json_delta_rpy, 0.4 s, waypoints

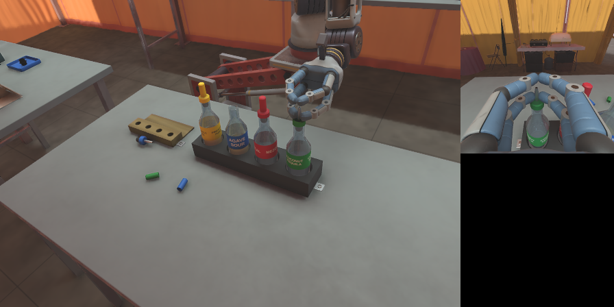R 561 -566 214, 9 -99 -12, -100 -9 0, 0, tips 18 -4 146, 18 9 146, -18 9 147, -18 -11 147. Base. Camera 826 -1050 582, -53 53 -66, 77 62 -13

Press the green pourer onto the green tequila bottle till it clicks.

{"arm": {"position": {"x": 0.0, "y": 0.0, "z": -6.0}, "thumb": {"thumb_x": 0.0, "thumb_y": 2.4, "thumb_z": -1.0}, "index": {"index_x": 0.0, "index_y": -3.7, "index_z": -1.4}, "middle": {"middle_x": 0.0, "middle_y": -8.0, "middle_z": -3.2}, "ring": {"ring_x": 0.0, "ring_y": 7.6, "ring_z": -2.7}}, "base": {"forward": -0.3, "left": 0.1, "turn_left": 0.1}}
